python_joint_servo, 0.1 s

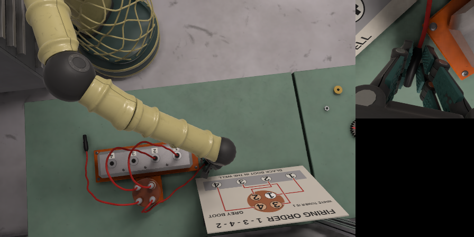R joints 106 43 36 68 -64 -59 -56, 867 -548 38, -2 -10 -100, -93 36 -2, 17. Torso joints 708. Camera 779 -643 1175, -8 16 -98, 89 45 0
arm.servo_j([1.848, 0.748, 0.621, 1.179, -1.124, -1.032, -0.980])
arm.gripper.move(0.017)
torso.move(0.708)

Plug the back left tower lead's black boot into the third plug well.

arm.servo_j([1.956, 0.738, 0.540, 1.320, -1.253, -1.028, -0.874])
arm.gripper.move(0.000)
torso.move(0.709)
